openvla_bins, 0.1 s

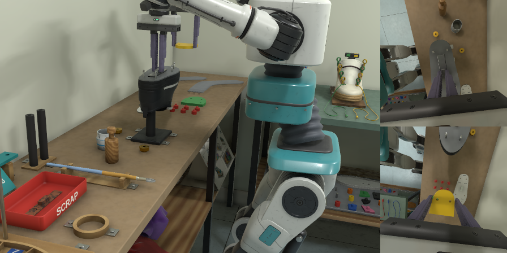R -21 -315 1608, -4 95 32, -96 -12 24, 72. L -102 -188 1351, -4 95 32, -96 -13 25, 11. Base. Camera 485, 4 -95 -32

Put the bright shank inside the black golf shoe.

128 128 128 128 128 128 131 128 130 128 128 128 128 0 128 128 128
